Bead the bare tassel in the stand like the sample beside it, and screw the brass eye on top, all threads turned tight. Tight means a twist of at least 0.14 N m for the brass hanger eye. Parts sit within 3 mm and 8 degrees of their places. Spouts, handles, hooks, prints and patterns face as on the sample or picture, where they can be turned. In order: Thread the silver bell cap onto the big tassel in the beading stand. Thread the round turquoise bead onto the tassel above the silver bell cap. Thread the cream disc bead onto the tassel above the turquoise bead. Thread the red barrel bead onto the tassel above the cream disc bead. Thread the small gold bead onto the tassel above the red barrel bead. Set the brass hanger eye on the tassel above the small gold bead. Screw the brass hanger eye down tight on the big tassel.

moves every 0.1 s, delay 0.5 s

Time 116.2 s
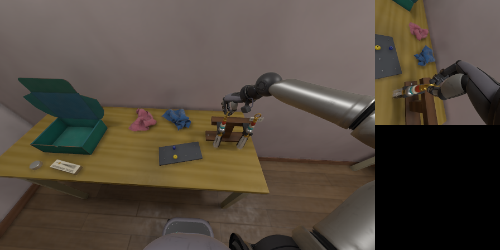C549 R539597353501600499450501587007t512528604i518543605m503552605r489543602e584537269

R501498502501570499500
R500498502501570499500e436509524
R499498501501569499500t502508498i501493498m500497499
R499499500501568500500t502509497i501493497m500496499
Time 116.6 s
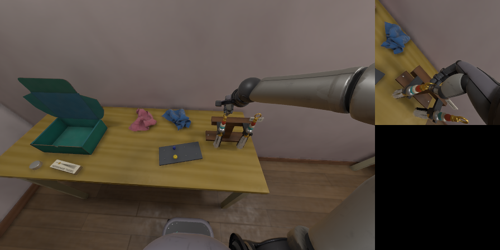C549 R539597353500600498522502598002t512532603i517544604m503550605r490543603e557517268

R498499499500554500500t502511496i500492497
R498499498500532500500t503514495m500495498
hold
R500499498500503500500t503512496r499499500
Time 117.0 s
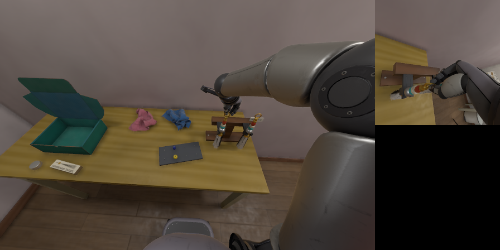C549 R540597354500600500586501551003t512532604i517544605m504550605r490543603e533518275

Rt503509497i500494497
R499499499
R499499499500499500500t502506498i500496498m500497499
R499498499500495500500t500502500i499499500m500499500e505497497
